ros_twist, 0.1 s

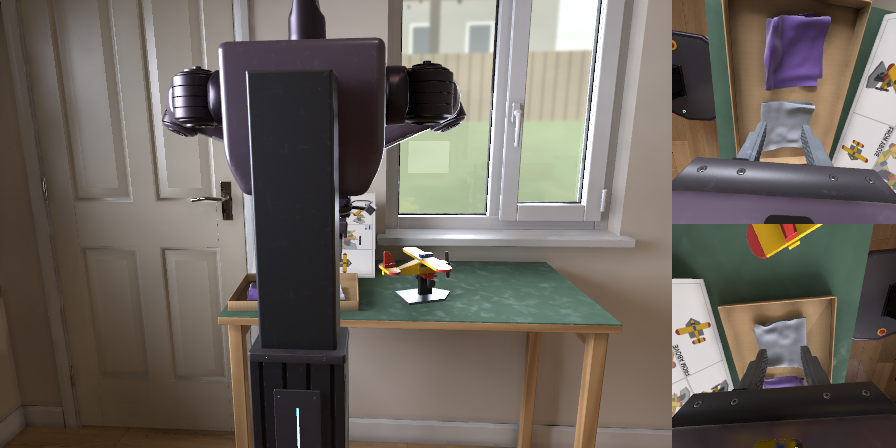R 428 -21 142, 16 5 -99, -99 -5 -16, 43. L 424 95 142, 16 -4 -99, 99 5 16, 46. Base. Camera -863 -130 514, 97 9 -21, 9 -100 -1

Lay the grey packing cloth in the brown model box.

right_twist: {linear: {x: 0.073, y: -0.144, z: 0.174}, angular: {x: -0.10, y: 0.36, z: -0.08}}
right_gripper: {position: 0.060}
left_twist: {linear: {x: 0.078, y: 0.030, z: 0.176}, angular: {x: 0.07, y: 0.30, z: -0.08}}
left_gripper: {position: 0.060}
cmd_vel: {linear: {x: 0.000, y: 0.000}, angular: {z: 0.00}}
